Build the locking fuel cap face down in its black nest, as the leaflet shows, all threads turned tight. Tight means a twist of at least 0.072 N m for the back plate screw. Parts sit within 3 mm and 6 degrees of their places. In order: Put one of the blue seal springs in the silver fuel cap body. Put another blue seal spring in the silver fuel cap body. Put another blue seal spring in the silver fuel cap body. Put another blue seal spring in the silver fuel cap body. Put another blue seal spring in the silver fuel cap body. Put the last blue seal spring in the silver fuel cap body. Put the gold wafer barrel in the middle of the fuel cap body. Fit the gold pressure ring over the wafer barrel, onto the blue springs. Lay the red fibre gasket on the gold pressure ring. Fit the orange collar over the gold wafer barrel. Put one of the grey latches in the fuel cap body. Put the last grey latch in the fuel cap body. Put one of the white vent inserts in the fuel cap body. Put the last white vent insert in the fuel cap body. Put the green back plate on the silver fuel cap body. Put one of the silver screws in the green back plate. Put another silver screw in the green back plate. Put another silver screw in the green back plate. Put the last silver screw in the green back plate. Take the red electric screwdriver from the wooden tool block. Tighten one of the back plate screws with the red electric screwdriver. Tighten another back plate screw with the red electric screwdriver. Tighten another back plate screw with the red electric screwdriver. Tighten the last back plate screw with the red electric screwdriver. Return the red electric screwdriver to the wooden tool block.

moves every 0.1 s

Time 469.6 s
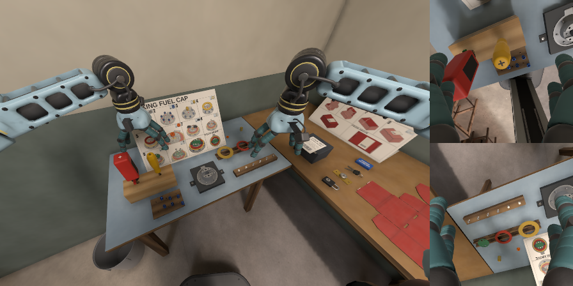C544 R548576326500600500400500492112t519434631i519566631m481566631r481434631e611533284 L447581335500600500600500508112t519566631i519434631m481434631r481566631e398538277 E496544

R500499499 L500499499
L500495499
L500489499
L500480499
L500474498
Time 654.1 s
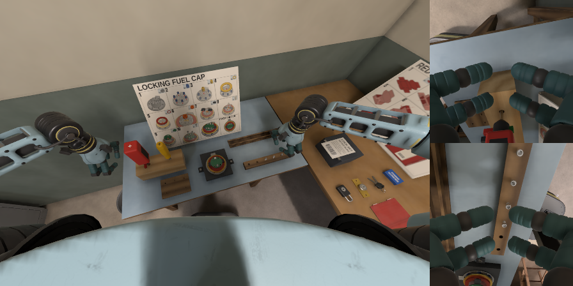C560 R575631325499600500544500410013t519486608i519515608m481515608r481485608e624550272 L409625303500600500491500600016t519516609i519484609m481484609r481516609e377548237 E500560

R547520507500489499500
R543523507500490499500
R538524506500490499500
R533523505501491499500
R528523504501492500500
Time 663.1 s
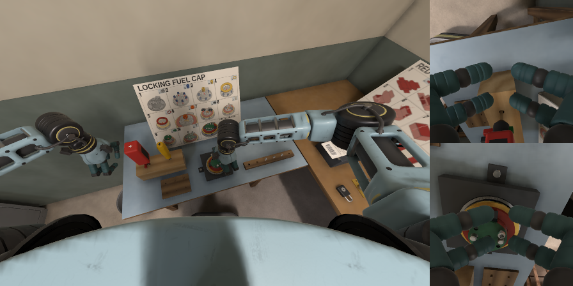C560 R515641311500600500544500410013t519486609i519514609m481515609r481485609e587564300 L409625303500600500491500600016t519516609i519484609m481484609r481516609e377548237 E500560

R541489508500495500500
R556491511500492500500
R566493513499491500500
R571495514499490500500e551481470
R573496514500490500500
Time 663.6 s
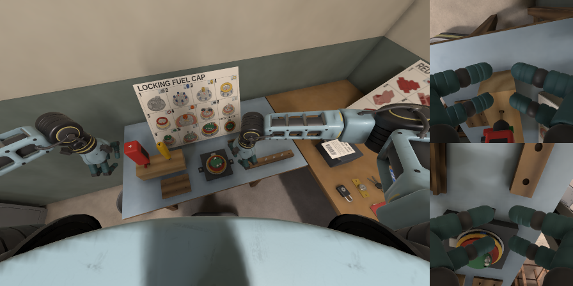C560 R534638315500600500552500415013t519486609i519515609m481515609r481485609e603558293 L409625303500600500491500600016t519516609i519484609m481484609r481516609e377548237 E500560

R574498515500490500500
R574500514500490499500
R574502514500490499500
R573505514500489499500
R573509514500489500500
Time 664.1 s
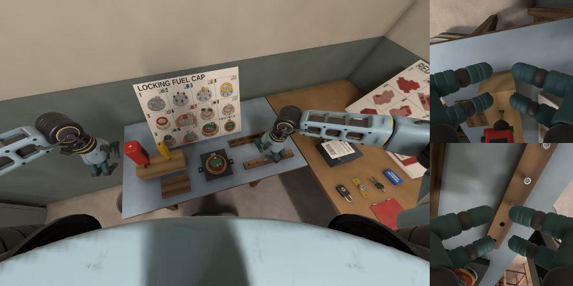C560 R562638321500600500564500423013t519486609i519515609m481515609r481485609e619554279 L409625303500600500491500600016t519516609i519484609m481484609r481516609e377548237 E500560

R568512513500490500500
R559514512500492499500
R544515509500494499500
R527514505
R513512501
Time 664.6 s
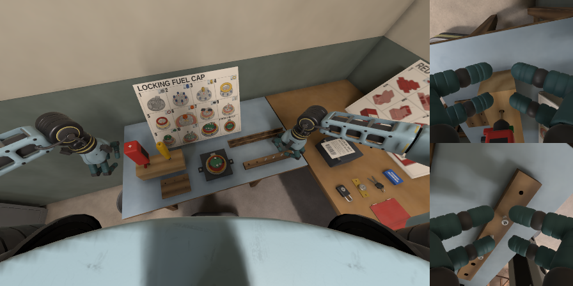C560 R583644326500600499571500430013t519486609i519515609m481515609r481485609e623554272 L409625303500600500491500600016t519516609i519484609m481484609r481516609e377548237 E500560

hold
hold
R501501499501500500500
hold
hold
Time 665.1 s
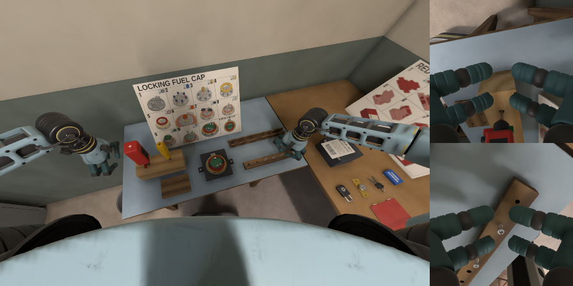C560 R584645326500600500572500430013t519486609i519515609m481515609r481485609e623554271 L409625303500600500491500600016t519516609i519484609m481484609r481516609e377548237 E500560

hold
R500503500e498498504
R500506500
R500508500
R500508500
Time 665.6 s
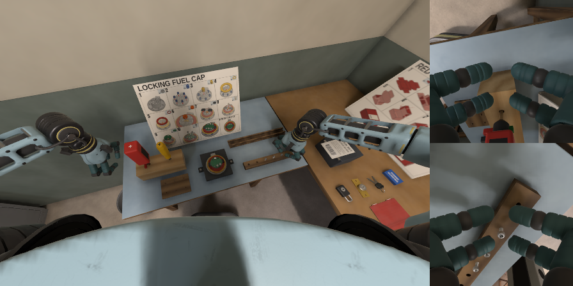C560 R584648326500600500572500430013t519486609i519515609m481515609r481485609e623554272 L409626303500600500491500600016t519516609i519484609m481484609r481516609e377548237 E500560

R500506499
hold
hold
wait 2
Rt500505500i500495500m500495500r500505500
hold
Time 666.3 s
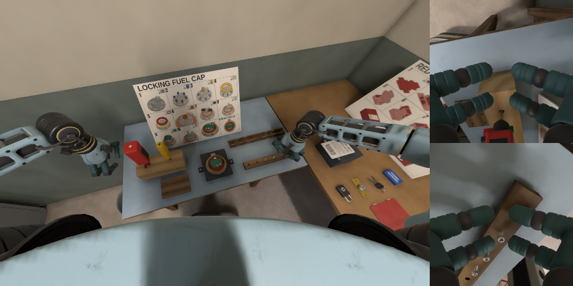C560 R584649326500600500572500430012t519487609i519514609m481514609r481486609e623555273 L409626303500600500491500600016t519516609i519484609m481484609r481516609e377548237 E500560

Rt500505500i500495500
Rt500505500i500495500m500495500r500505500
Rt500505500i500495500m500495500r500505500
Ri500495500m500495500r500505500
Rt500501499i500499499m500499499r500501499
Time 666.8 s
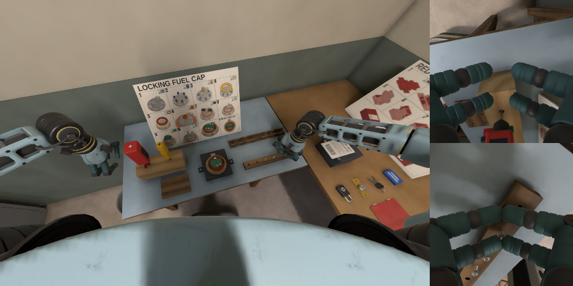C560 R584649326500600500572500430000t519494610i519507610m481508609r481492609e623555273 L409626303500600500491500600016t519516609i519484609m481484609r481516609e377548237 E500560

Rt500501498i500498498m500498498r500502498
hold
Rt500503498i500497498m500497498r500503498
R500499499t500502499
R500496499
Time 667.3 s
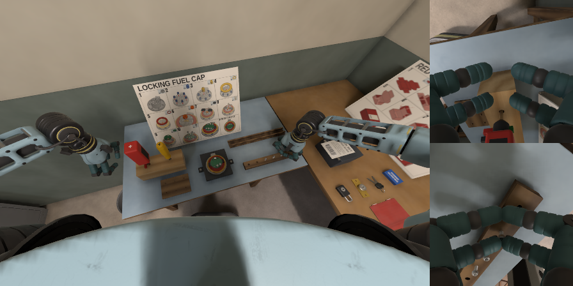C560 R584649326500600500572500430000t519495609i519507609m481508609r481492609e623555273 L409626303500600500491500600016t519516609i519484609m481484609r481516609e377548237 E500560

R500493499
R500490499t500502499
R494485499
R482479497500502500500
R467474495500505500500t500501499
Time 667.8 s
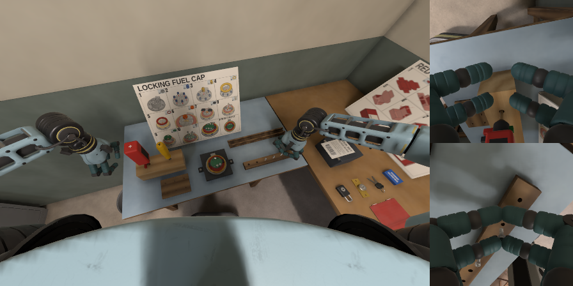C560 R582645326500600500571500430000t519495609i519507609m481508609r481492609e623553272 L409626303500600500491500600016t519516609i519484609m481484609r481516609e377548237 E500560

R452471493500507500500
R440473492500508500500
R433477492500509500500i500498498e479498531
R429484491500509500500e473501536
R428490490500509500500t500501499e467503539
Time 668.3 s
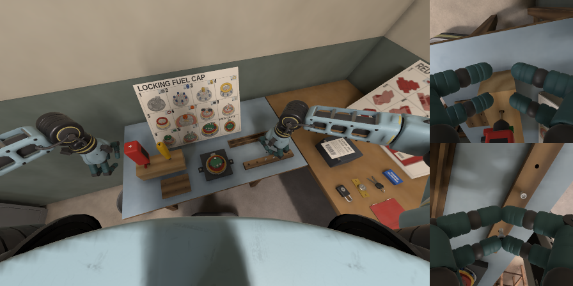C560 R561635324500600500564500423000t519494609i519507609m481508609r481492609e618553281 L409626303500600500491500600016t519516609i519484609m481484609r481516609e377548237 E500560

R427495490500509500500i500498499e461507540
R426497489500509501500e456509539
R426499489500509501500i500499499e452510537
R426499489500509501500
R427499490500509501500
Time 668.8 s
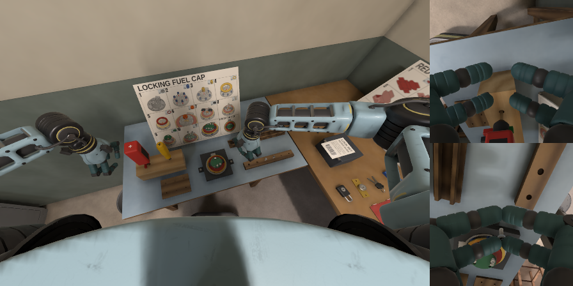C560 R533634320501600500554500416000t519494609i519507609m481508609r481492609e601555295 L409625303500600500491500600016t519516609i519484609m481484609r481516609e377548237 E500560

R427499489500509501500
R434502490500508501500
R445509491500507501500
R461513493
R478515496
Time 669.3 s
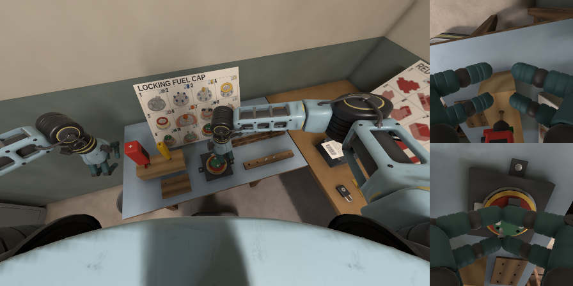C560 R509636317501600499545499411000t519494609i519507608m481508609r481492609e581561303 L409626303500600500491500600016t519516609i519484609m481484609r481516609e378548237 E500560

R491512498
R498508499i500498499
hold
hold
hold
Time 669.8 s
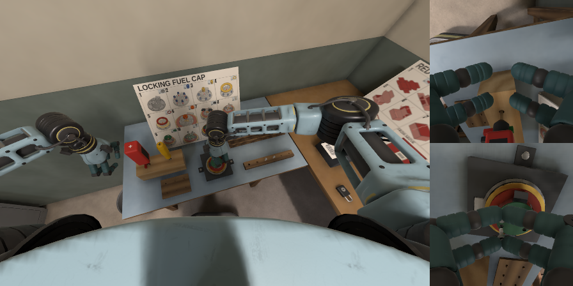C560 R506639317500600500544500410000t519494609i519507608m481508609r481492609e579563303 L409626303500600500491500600016t519516609i519484609m481484609r481516609e377548237 E500560

hold
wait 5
R501501499
R502502499500501500500
R502503499
R502504499
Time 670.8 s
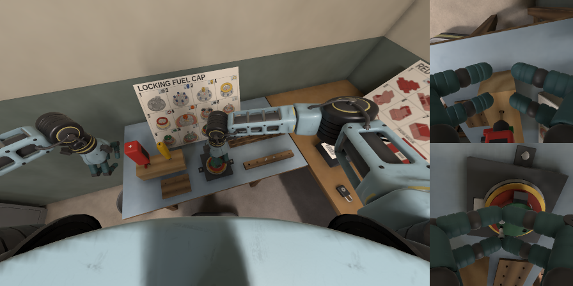C560 R507640317500600500544500410000t519494609i519507608m481508609r481493609e579563303 L409626303500600500491500600016t519516609i519484609m481484609r481516609e377548237 E500560

R501504499
R501504499
R501503499
hold
hold
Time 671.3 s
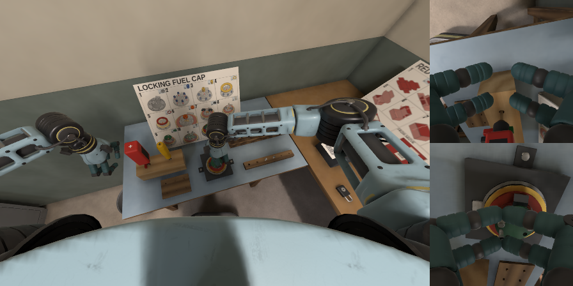C560 R507641317500600500544500410000t519494609i519507608m481508609r481493609e579564303 L409626303500600500491500600016t519516609i519484609m481484609r481516609e377548237 E500560

hold
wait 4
R500502499
R500505500
hold
Ri500499499
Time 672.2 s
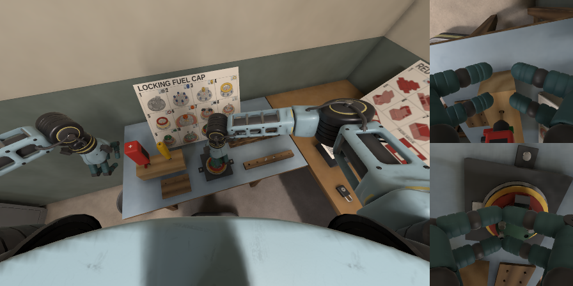C560 R507643317500600500544500410000t519494609i519507608m481508609r481493609e578564303 L409626303500600500491500600016t519516609i519484609m481484609r481516609e377548237 E500560

hold
hold
hold
Rt500499500i500499499m500498499r500502499
Rt500495500i500503500m500502499r500498499
Rt500491501i500507501m500506500r500494500
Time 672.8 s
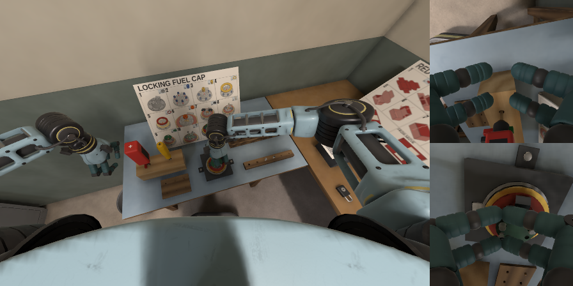C560 R507643317500600500544500410000t519493609i519508608m481508609r481492609e578564303 L409626303500600500491500600016t519516609i519484609m481484609r481516609e377548237 E500560

Rt500491500i500508501m500507500r500493500
hold
Rt500498500
R501497499i500501500
R501493499
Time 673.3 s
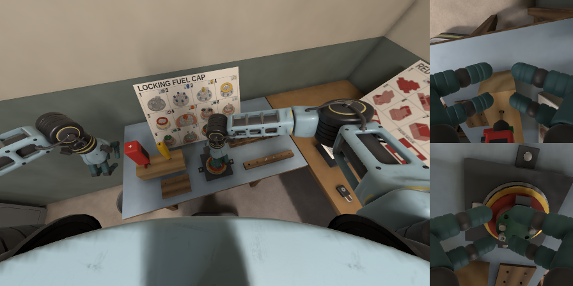C560 R507643317500600500544500410015t519484609i519515609m481514609r481486609e578564303 L409626303500600500491500600016t519516609i519484609m481484609r481516609e377548237 E500560

R508489499501499500500t500501500i500499500
R522488501501498500500
R540490503501497500500
R556491504500496500500
R566493504500496500500e554484481
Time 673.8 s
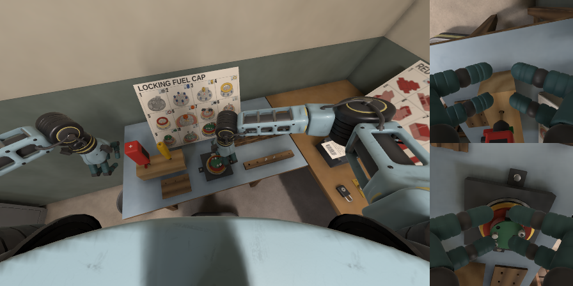C560 R516639318500600501546501411013t519485609i519515609m481515609r481486609e587561301 L410626303500600500491500600016t519516609i519484609m481484609r481516609e378548237 E500560

R571494505499495500500
R572497504499495500500
R572498505499495500500
R573500505500495499500
R573503505500495499500
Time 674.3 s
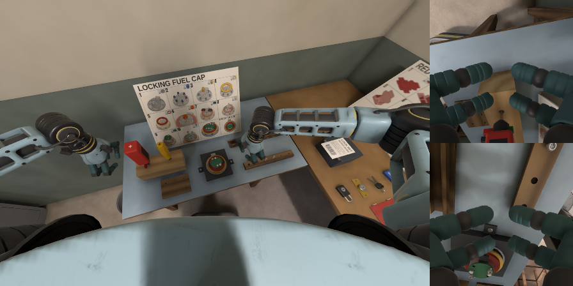C560 R542638320499600500552501414013t519485609i519515609m481515609r481486609e608556290 L409626303500600500491500600016t519516609i519484609m481484609r481516609e377548237 E500560

R573506505500495499500
R572509504500495499500
R567512504500495499500
R558514503500496499500e519496474
R544515502500497500500e512496483
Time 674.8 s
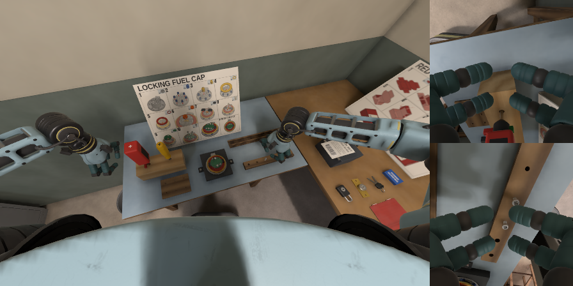C560 R568641322500600500557500418013t519485609i519515609m481515609r481486609e620554276 L409626303500600500491500600016t519516609i519484609m481484609r481516609e377548237 E500560

R526514501e505500492
R513511500
hold
hold
hold
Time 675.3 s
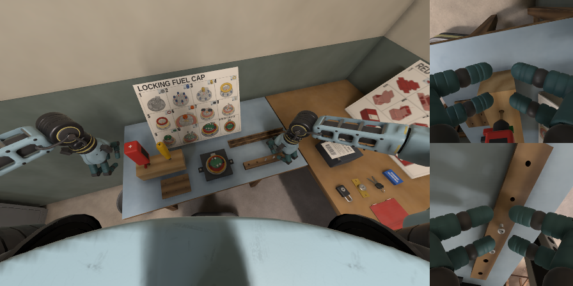C560 R575645323500600500559500419013t519485609i519515609m481515609r481486609e622554274 L409626303500600500491500600016t519516609i519484609m481484609r481516609e377548237 E500560

hold
R500504500
R500507500
R500509500
R500509500
R500507499
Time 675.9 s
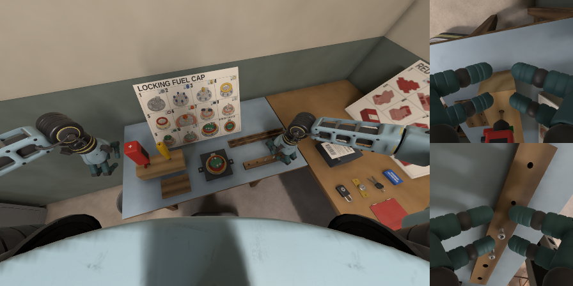C560 R575648323500600500558500419013t519485609i519515609m481515609r481486609e621555275 L409626303500600500491500600016t519516609i519484609m481484609r481516609e377548237 E500560

hold
hold
hold
hold
Rt500505500i500495500m500495500r500505500
hold
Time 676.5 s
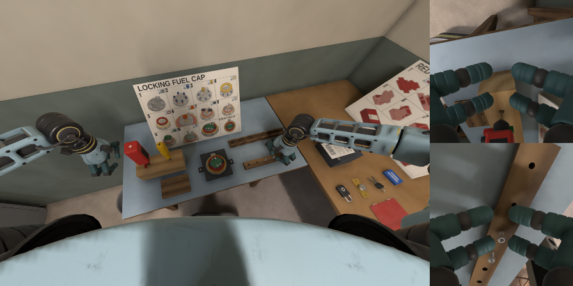C560 R575649323500600500558500419012t519486609i519514609m481514609r481486609e621555275 L409626303500600500491500600016t519516609i519484609m481484609r481516609e377548237 E500560

Rt500505500i500495500m500495500r500505500
Rt500505500i500495500m500495500r500505500
Rt500505500i500495500m500495500r500505500
Rt500505500i500495500m500495500r500505500
Rt500500499i500499498m500499499r500501499
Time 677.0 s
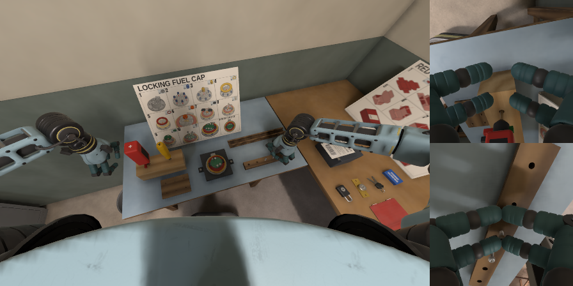C560 R575649323500600500558500419000t519494609i519507610m481508609r481492609e621555275 L409626303500600500491500600016t519516609i519484609m481484609r481516609e377548237 E500560

Ri500499498m500499498r500501498
hold
Rt500502499i500496498m500496498r500504498
R500499499t500504498i500495497m500494497r500506497
R500497499t500505498i500493496m500492496r500508496
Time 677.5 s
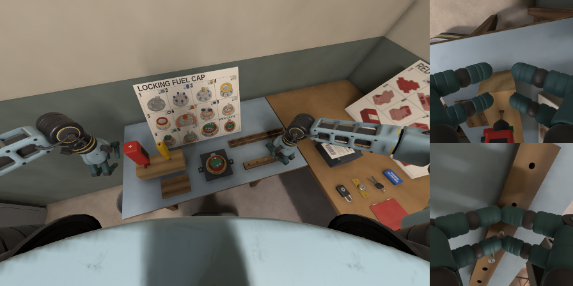C560 R575649323500600500558500419000t519494608i519506608m481508609r481492609e621555275 L409626303500600500491500600016t519516609i519484609m481484609r481516609e377548237 E500560

R500495499t500502500i500498499m500496499r500504499
R500492500
R498488499
R487481498500503500500t500501499
R472475497500508500500
